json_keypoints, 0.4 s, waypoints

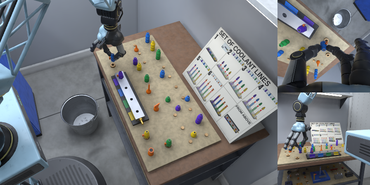R 616 278 122, -2 5 -100, -42 91 5, 14, tips 0 -20 175, 30 103 172, 0 17 177, -30 103 173. Base. Camera 298 -450 957, 30 47 -83, 84 -54 0
{"arm": {"points": [618.9, 272.4, 242.3, 623.1, 263.0, 121.6, 609.1, 293.6, 123.4], "thumb": [0.0, -19.9, 174.8], "index": [30.3, 103.1, 172.3], "middle": [0.0, 17.1, 176.8], "ring": [-30.3, 102.7, 173.0]}, "base": [0.0, 0.0, 0.000]}

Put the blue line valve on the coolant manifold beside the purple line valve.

{"arm": {"points": [606.8, 178.8, 280.1, 607.7, 175.4, 159.7, 599.2, 193.9, 160.8], "thumb": [0.0, 6.6, 162.0], "index": [30.3, 94.9, 176.7], "middle": [0.0, -21.3, 155.2], "ring": [-30.3, 96.1, 175.6]}}
